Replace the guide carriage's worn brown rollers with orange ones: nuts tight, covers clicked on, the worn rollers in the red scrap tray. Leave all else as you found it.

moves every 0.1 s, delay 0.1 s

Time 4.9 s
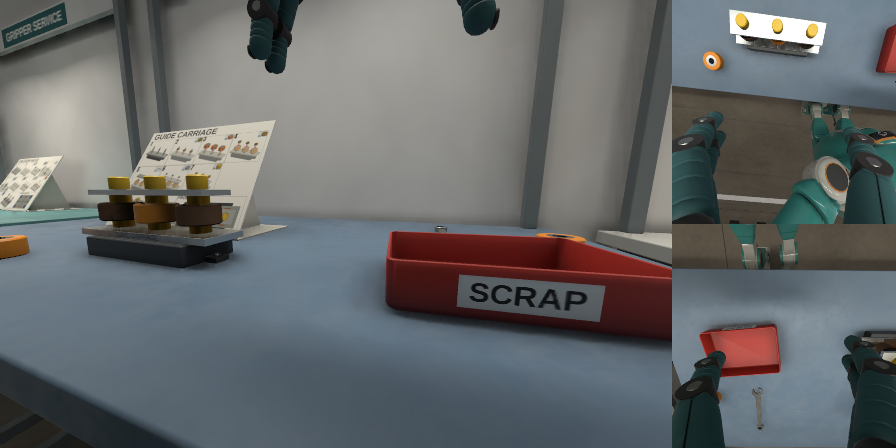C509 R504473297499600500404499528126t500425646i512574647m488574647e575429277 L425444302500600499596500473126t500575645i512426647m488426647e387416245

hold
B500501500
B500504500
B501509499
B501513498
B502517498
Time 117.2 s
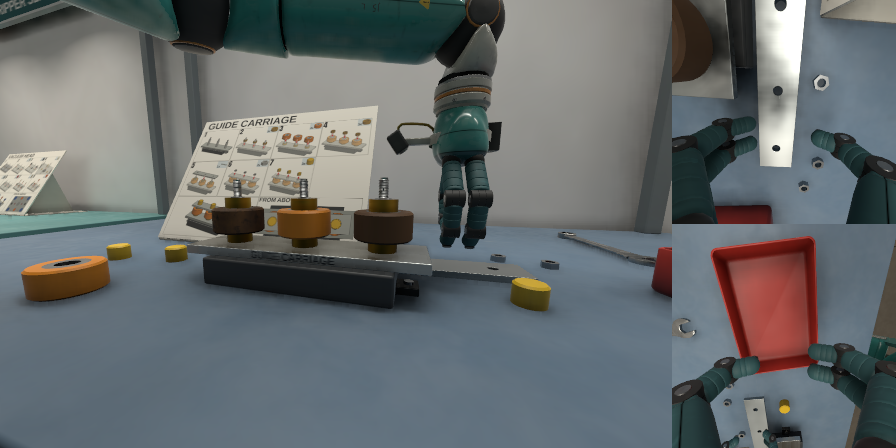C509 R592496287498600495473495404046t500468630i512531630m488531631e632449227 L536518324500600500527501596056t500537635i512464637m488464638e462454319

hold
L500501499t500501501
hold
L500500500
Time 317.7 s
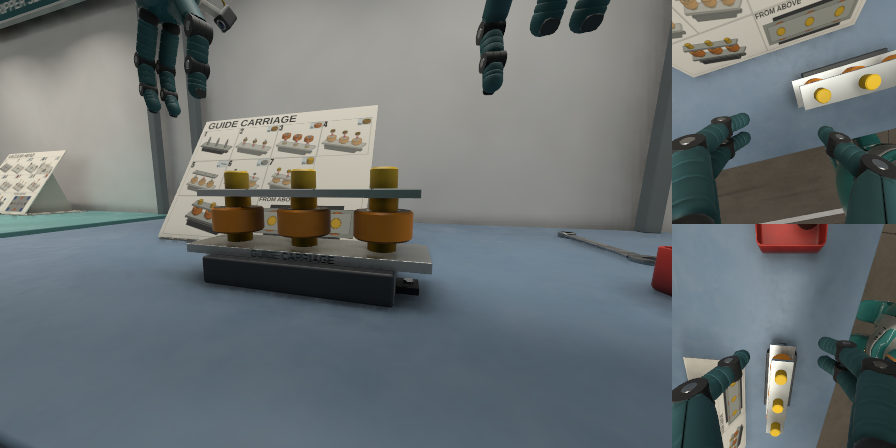C509 R537473303500600500485500401075t500453646i512545647m488546647e599430265 L453474327500600500581500441075t500547645i512455646m488455646e390445298

hold
hold
hold
hold
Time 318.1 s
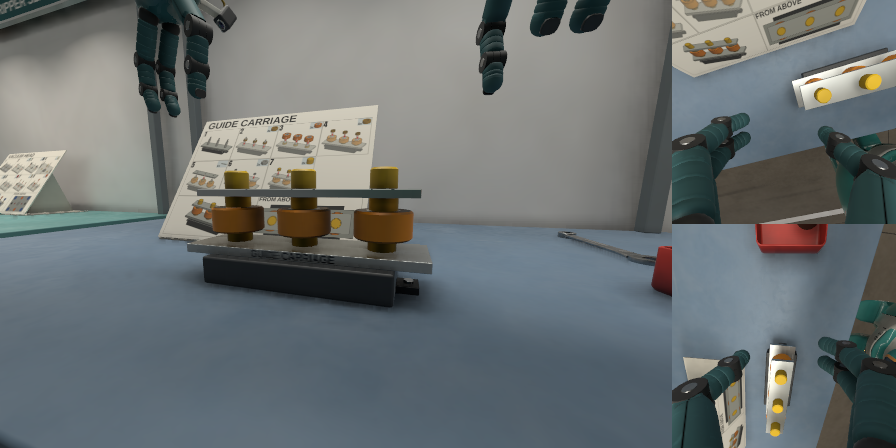C509 R537473303500600500485500401075t500453646i512545647m488546647e599430265 L453474327500600500581500442075t500547645i512455646m488455646e390445298

done
